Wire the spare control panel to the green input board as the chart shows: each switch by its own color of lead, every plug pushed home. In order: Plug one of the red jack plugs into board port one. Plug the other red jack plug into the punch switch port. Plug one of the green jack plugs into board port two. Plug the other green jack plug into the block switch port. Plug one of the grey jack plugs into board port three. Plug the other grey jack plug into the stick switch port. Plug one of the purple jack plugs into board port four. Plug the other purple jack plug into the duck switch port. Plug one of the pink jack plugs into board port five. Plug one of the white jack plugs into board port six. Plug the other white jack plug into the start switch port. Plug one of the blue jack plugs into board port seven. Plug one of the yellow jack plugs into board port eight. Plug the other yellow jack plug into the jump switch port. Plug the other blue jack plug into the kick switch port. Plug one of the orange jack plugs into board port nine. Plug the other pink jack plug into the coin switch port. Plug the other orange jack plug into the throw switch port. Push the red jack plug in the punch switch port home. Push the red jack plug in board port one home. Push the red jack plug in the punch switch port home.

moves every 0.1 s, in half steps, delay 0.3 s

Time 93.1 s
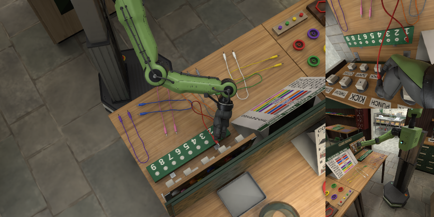C569 R531866356481503402501600502001t517535607i518557608m507545563r490543556e473832418

R505500492
R506500494500500498500
Ri502490494m500500499
R502498498500500500500t502512494i503488493
Rt502514492i503487491
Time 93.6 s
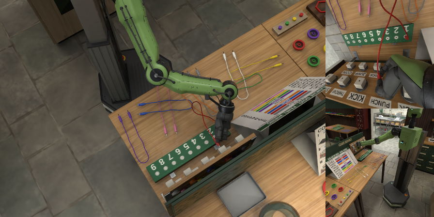C569 R532866354482504402503600503001t517535607i518557608m507545563r490543556e475832418

Rt502516491i503485490
Rt502518489i504483489
Rt503521486i504481486
Rt503521487
hold
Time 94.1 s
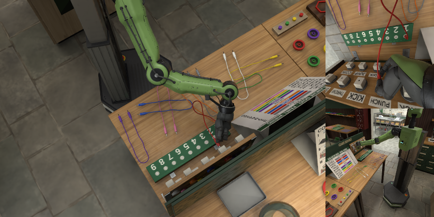C569 R532866354482504402503600503001t517535607i519557608m507545562r490543556e475832419

hold
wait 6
R504498496500500498500
R505498492
R505498490
R503496490
